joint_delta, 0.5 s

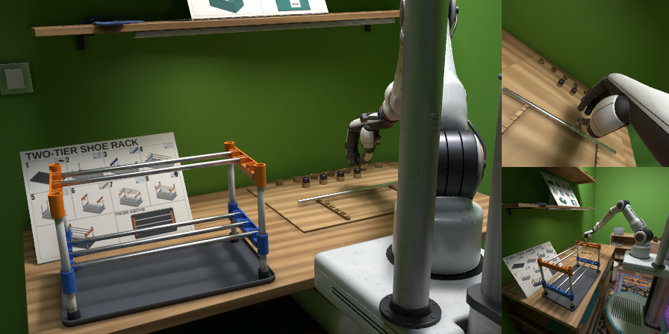R joints 33 39 91 64 28 -100, 734 -304 122, 17 0 -99, 99 -1 17, 16, tips 21 48 177, 33 85 178, 9 86 178, -14 57 94, -30 55 85. Torso joints 544. Base. Camera -599 631 602, 88 -37 -29, -40 -92 -4

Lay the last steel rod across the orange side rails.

R500553495617487377500t500500500i501500500m500500500r500500500l500500500 B500500500
